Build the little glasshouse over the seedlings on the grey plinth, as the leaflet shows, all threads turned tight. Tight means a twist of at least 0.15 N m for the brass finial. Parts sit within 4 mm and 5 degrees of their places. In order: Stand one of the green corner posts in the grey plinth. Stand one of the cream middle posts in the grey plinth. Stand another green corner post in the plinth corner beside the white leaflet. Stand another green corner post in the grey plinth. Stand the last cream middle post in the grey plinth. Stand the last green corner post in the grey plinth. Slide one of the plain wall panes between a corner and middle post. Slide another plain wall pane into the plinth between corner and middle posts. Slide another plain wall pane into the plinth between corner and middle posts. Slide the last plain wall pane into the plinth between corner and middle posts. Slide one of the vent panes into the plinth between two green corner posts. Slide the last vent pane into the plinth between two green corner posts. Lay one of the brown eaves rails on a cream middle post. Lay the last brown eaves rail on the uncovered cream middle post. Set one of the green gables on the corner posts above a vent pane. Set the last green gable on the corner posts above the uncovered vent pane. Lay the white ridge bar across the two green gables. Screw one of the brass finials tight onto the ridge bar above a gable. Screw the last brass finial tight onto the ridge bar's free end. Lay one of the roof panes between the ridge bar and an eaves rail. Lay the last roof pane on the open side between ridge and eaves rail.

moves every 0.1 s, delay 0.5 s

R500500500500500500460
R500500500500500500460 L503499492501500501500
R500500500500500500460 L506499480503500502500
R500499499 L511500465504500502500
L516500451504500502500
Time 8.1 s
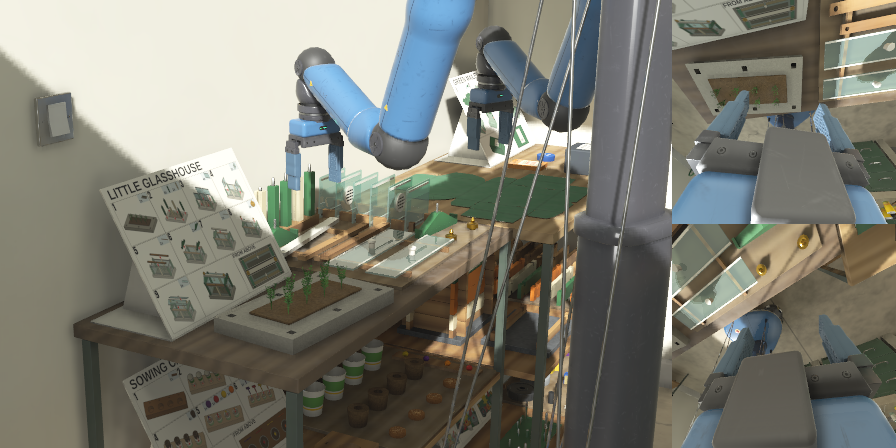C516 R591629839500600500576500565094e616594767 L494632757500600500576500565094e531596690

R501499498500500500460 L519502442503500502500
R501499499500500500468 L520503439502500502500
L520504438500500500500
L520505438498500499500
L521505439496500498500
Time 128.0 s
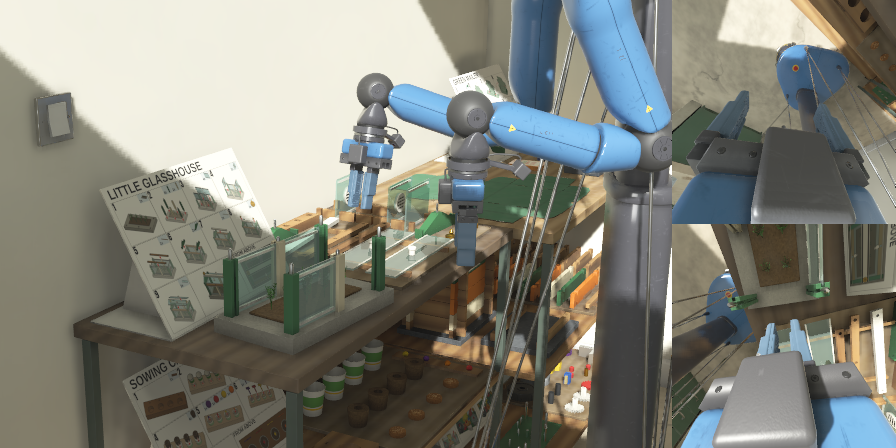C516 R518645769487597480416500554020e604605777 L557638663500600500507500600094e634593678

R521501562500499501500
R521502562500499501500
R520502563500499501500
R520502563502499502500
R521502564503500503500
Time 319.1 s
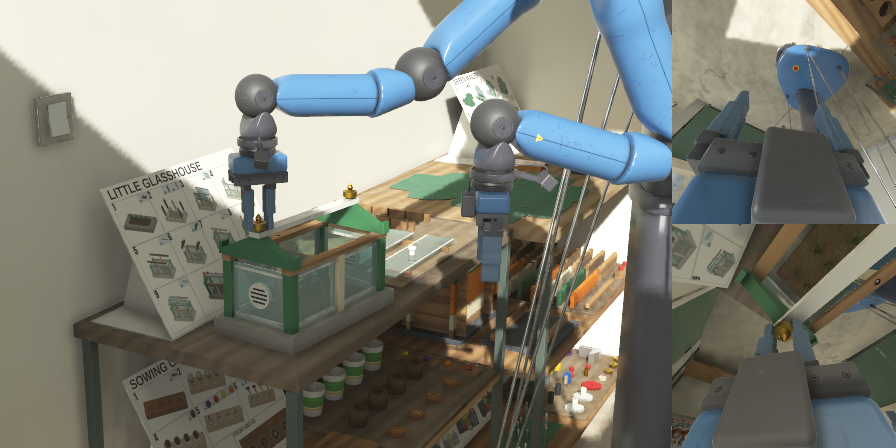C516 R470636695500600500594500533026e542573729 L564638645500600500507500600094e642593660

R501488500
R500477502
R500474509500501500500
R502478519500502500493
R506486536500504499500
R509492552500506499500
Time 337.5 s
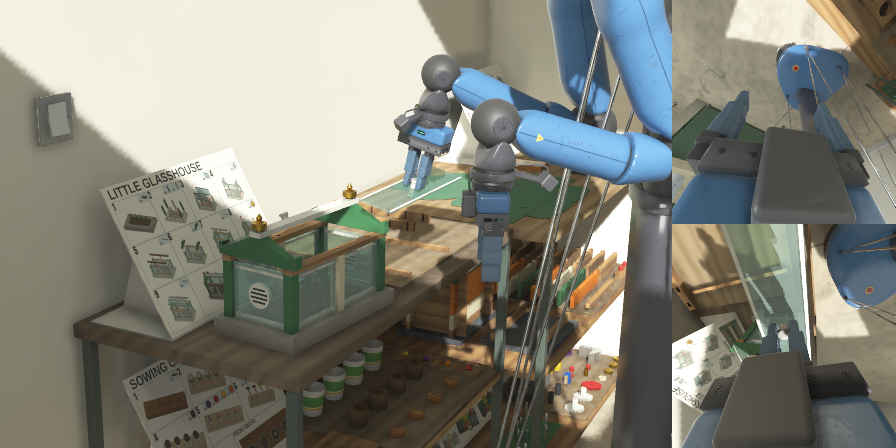C516 R542633760479597514582525449017e629602762 L565638645500600500507500600094e642593660

R455502456503501504500
R460504463501500502500
R469507473
R481511487
R492512497
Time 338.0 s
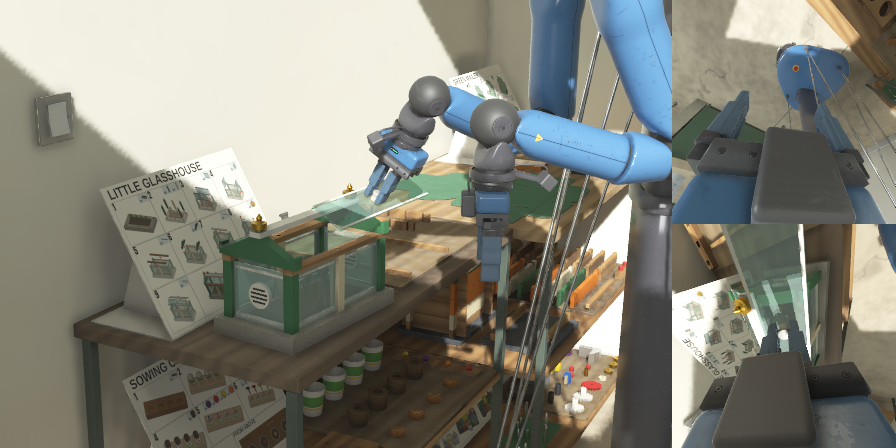C516 R520633733459586529571550451017e607605760 L564638645500600500507500600094e642593660

R498507500
hold
R500500500
hold
hold
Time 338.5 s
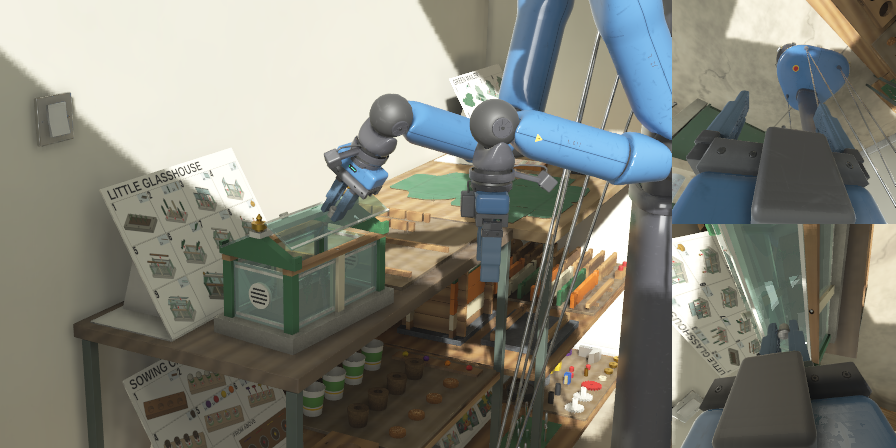C516 R501636716456584531569554452017e589603746 L564638644500600500507500600094e642593660

hold
R500501501
R500503501
R500504501
R500503500
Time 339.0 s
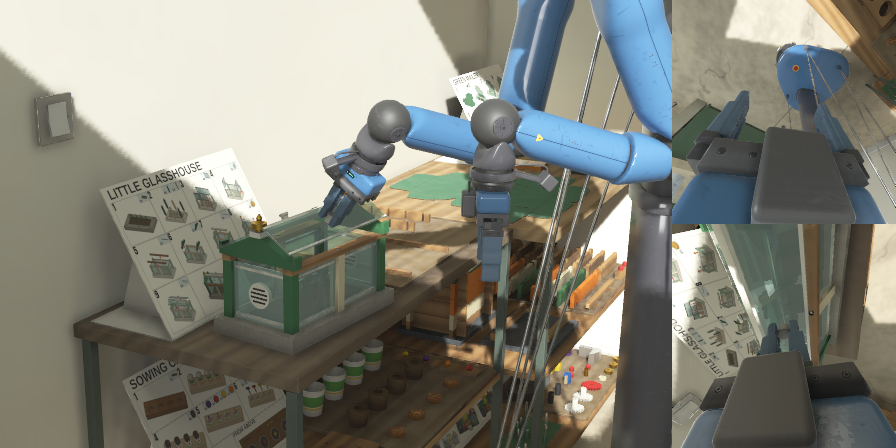C516 R501638716456584531569554452017e589603746 L565638645500600500507500600094e642593660

R500503500499500499500
R500503500498500497500
R500504500497500496500
R500504500497500496500
R499504500497500496500
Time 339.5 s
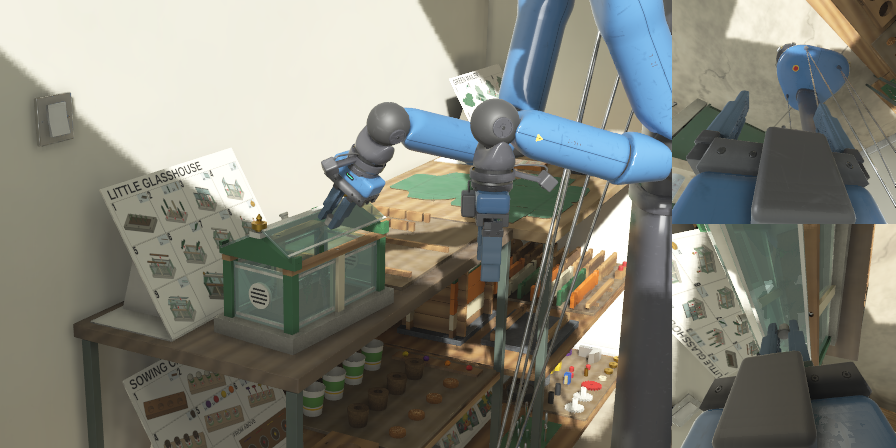C516 R501640716456584531569554452017e589603746 L564638645500600500507500600094e642593660

R499503500497500496500
R500502500
hold
hold
R500501501500500500514
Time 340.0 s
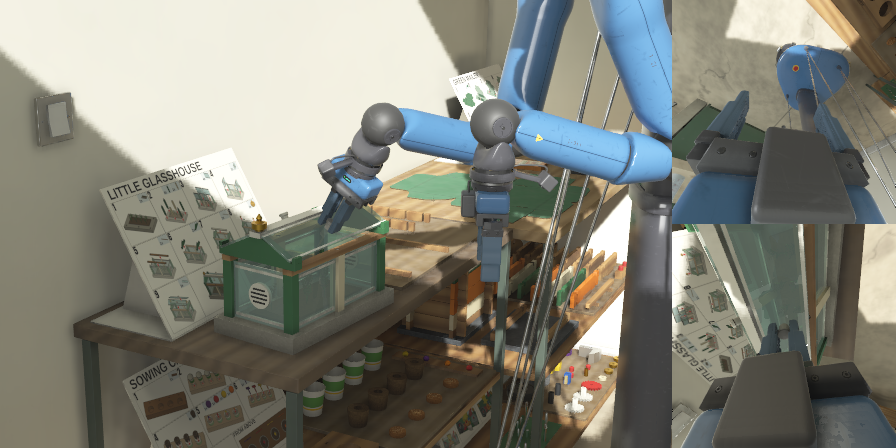C516 R501642717461588527572547450017e588602746 L564638645500600500507500600094e642593660

hold
hold
hold
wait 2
R502495499
R506484495
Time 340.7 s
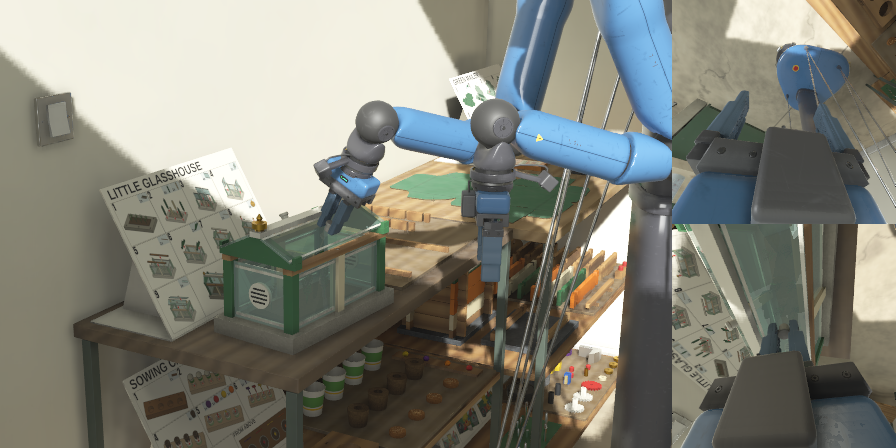C516 R501643716464590525574544449017e587602746 L565638645500600500507500600094e642593660

R512474497500500501540
R519468508500500501540
R524466522500499502540
R526466534499499502540
R526469536499499502540
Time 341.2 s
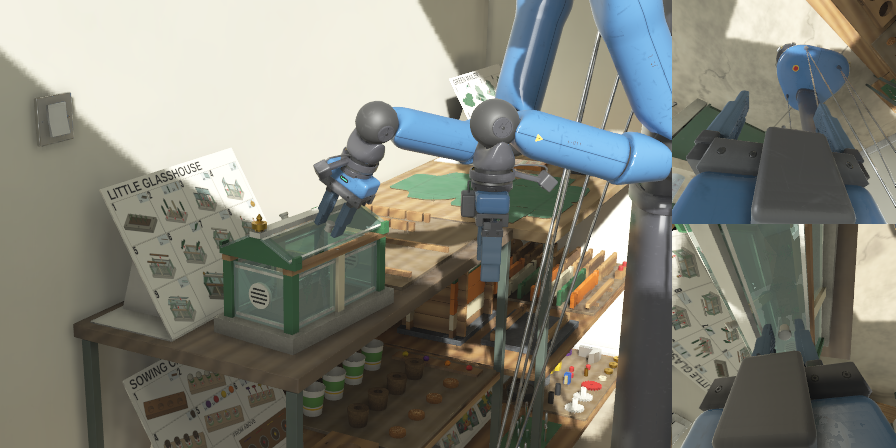C516 R501642717464590525574544449031e587602746 L564638645500600500507500600094e642593660

R521476528500500502527
R514484517
R506493507501500500500
hold
R499500500
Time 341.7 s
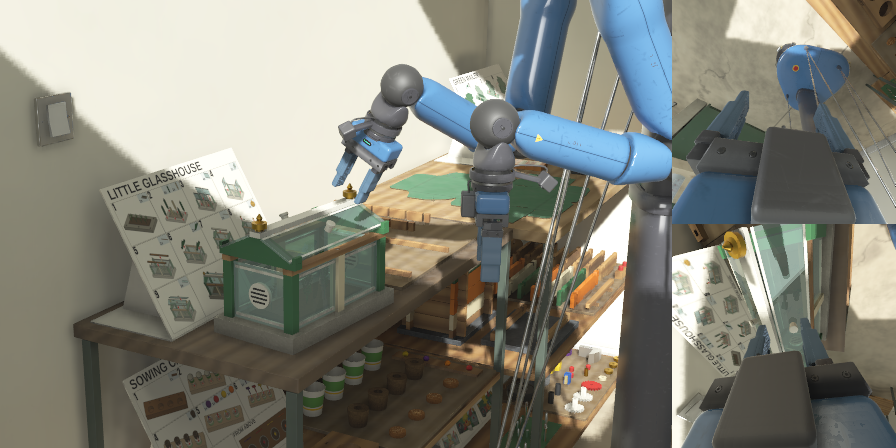C516 R511625724461589524573546449053e595604752 L564638644500600500507500600094e642593660

hold
hold
hold
hold
hold
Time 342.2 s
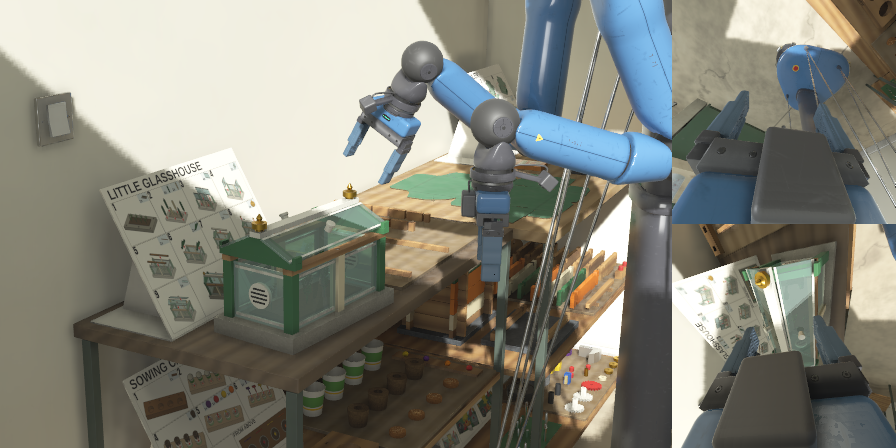C516 R518618732459588523572547450080e601605756 L564638645500600500507500600094e642593660

hold
hold
hold
hold
hold
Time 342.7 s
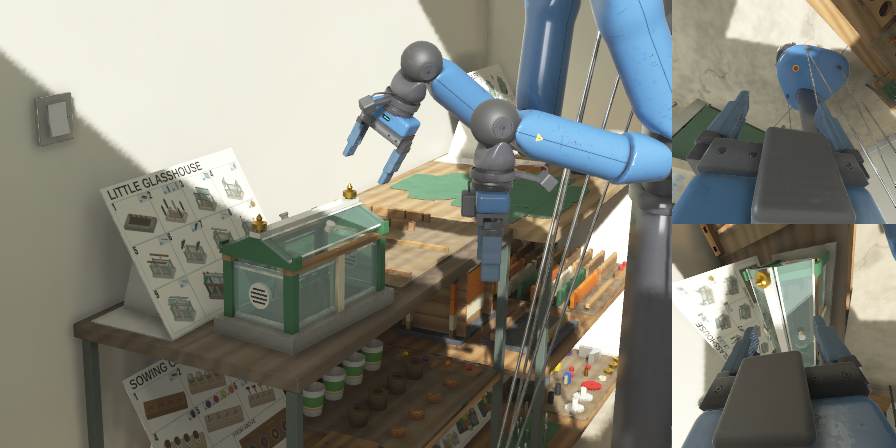C516 R518618732459588524572547450080e601605756 L565638645500600500507500600094e642593660

hold
hold
hold
hold
hold
